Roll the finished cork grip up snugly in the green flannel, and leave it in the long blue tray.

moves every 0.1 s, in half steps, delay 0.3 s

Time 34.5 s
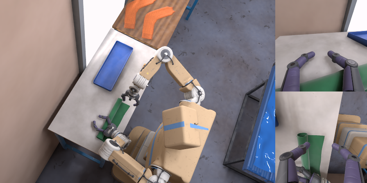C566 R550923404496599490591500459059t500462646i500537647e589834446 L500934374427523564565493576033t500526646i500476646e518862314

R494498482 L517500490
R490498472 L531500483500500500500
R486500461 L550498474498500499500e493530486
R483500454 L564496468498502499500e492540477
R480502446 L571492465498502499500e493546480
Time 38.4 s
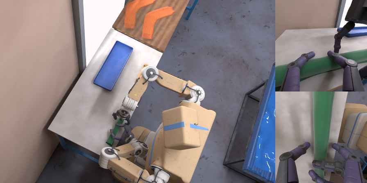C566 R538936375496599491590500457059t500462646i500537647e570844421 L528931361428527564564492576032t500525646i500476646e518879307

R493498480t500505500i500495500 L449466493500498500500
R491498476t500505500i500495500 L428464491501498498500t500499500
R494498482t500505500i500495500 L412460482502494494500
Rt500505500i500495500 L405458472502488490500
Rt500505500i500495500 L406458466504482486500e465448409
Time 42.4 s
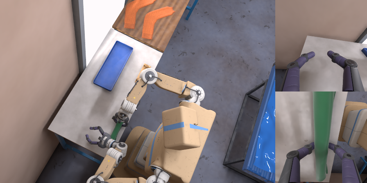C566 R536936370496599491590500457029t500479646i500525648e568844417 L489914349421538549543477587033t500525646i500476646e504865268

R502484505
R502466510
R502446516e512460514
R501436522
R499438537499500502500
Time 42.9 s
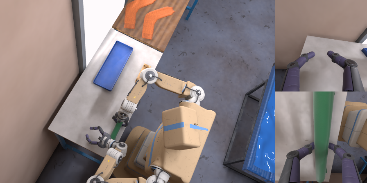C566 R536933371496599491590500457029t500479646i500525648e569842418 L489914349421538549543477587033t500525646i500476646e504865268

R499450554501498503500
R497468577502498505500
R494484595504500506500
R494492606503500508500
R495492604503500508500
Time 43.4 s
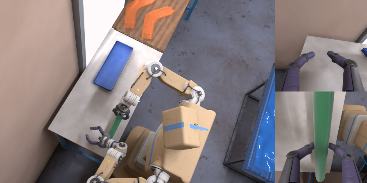C566 R535920383493599491591502458029t500479646i500525648e575833426 L489914349421538549543477587033t500525646i500476646e504865268

R495492604505500509500
R494494606505500509500
R494494606505500509500
R494492606506500507500e538496538
R494492606506500507500e536496533
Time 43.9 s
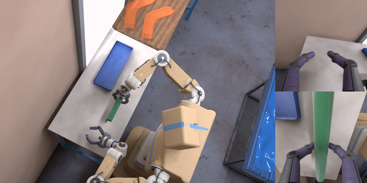C566 R532919410486599494590510458029t500479646i500525648e585832442 L489914349421538549543477587033t500525646i500476646e504864268

R492492605503498508500e533500529
R494494606503500508500
R494492606505500509500
R494492602505500509500
R493494603505500509500
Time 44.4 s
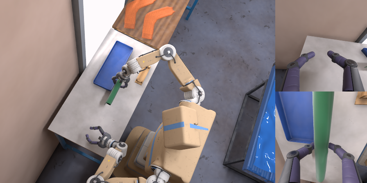C566 R530918438480598497590517459029t500479646i500525648e595832451 L489914349421538549543477587033t500525646i500476646e504864268

R493500597504500506500
R495508587505500504500
R495514578503500503500
R495518572
R495514557
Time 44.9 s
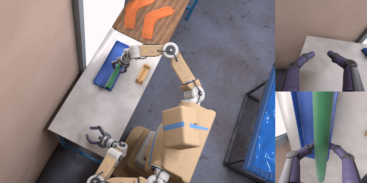C566 R527918464474597500589523460029t500479646i500525648e598835455 L490914349421538549543477587033t500525646i500476646e504864268

R498510540
R499504522
hold
R502496496
hold
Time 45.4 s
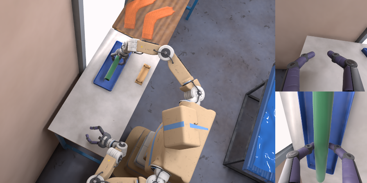C566 R526922478474596500588524460029t500479646i500525648e594840453 L489914349421538549543477587033t500525646i500476646e504865268

hold
hold
R502496494
R503496493
hold
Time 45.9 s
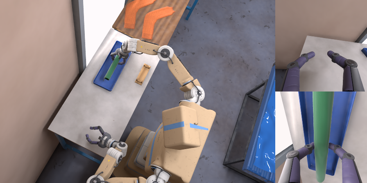C566 R526922478473596500588524460029t500479646i500525648e594840453 L490914349421538549543477587033t500525646i500476646e504864268

hold
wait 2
R503510497
R501522498500502500500
R495534502
R485538504500502500500
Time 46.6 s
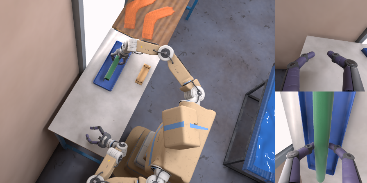C566 R526923477473596500588524460029t500479646i500525648e594841453 L490914349421538549543477587033t500525646i500476646e504864268

R479536508
R475526509
R475518509
R477510508
R482502506
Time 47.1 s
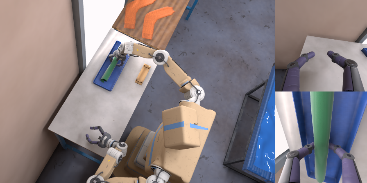C566 R521933480474597500588524459029t500479646i500525648e586850448 L489914349421538548543477587033t500525646i500476646e504865268

R490500502
hold
hold
hold
R506500496t500513495i500479492
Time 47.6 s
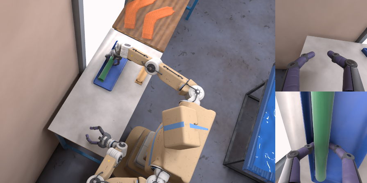C566 R517934481474597500588524459029t500479646i500525648e580859440 L490914349421538549543477587033t500525646i500476646e504865268

R507500494t500504498i500490496
R509498495t500493500i500502499e497506497
R509496493t500490500i500507500e500500500
R511494494t500490500i500509500e501496503
R511490494i500509501
R509488495t500497500i500507500
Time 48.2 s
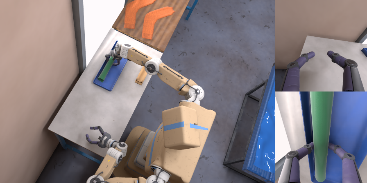C566 R517935481474597500588524459033t500474646i500524646e580859440 L489914349421538549543477587033t500525646i500476646e504865268

R509482495i500503500
R509468495i500499500
R511452494
R520440489t500501500i500498500
R533434484
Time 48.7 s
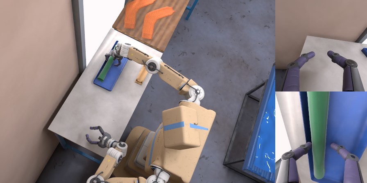C566 R518931481474596501588524459051t500467646i500534647e581855442 L489914349421538549543477587033t500525646i500476646e504864268

R550430476
R560426471
R565426469
R565430469
R555444473
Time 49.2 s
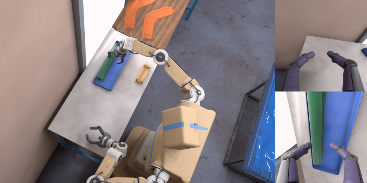C566 R525916478473596501588525459048t500468646i500532647e595839453 L489914349421538549543477587033t500525646i500476646e504864268

R542458479e534466506
R523478488
hold
hold
R502498496
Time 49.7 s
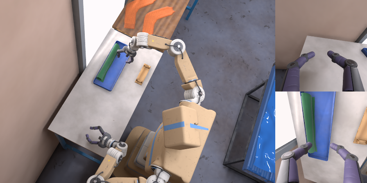C566 R537902472473596501588525459048t500468646i500532647e609830459 L490914349421538549543477587033t500525646i500476646e504865268

hold
hold
hold
hold
hold
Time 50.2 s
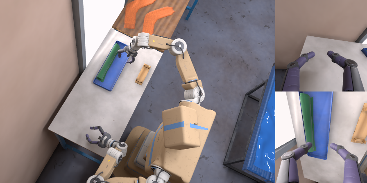C566 R538902472474596500588524459048t500468646i500532647e609830459 L490914349421538549543477587033t500525646i500476646e504865268

hold
hold
hold
hold
hold
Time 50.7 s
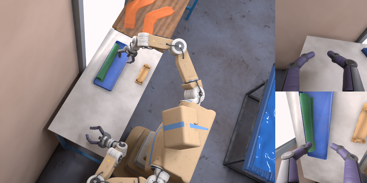C566 R538902472474596500588524459048t500468646i500532647e609830459 L490914349421538549543477587033t500525646i500476646e504865268

done
